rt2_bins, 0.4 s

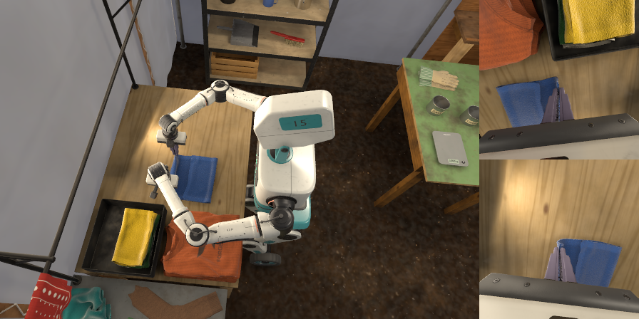R 533 -154 883, 0 0 -100, -100 2 0, 4. L 538 45 882, 0 -10 -99, 100 -4 0, 4. Base. Camera 247 587 2304, -2 -46 -89, -100 -6 6

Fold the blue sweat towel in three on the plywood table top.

0 111 128 133 127 125 128 245 111 128 134 130 125 126 246 128 128 128
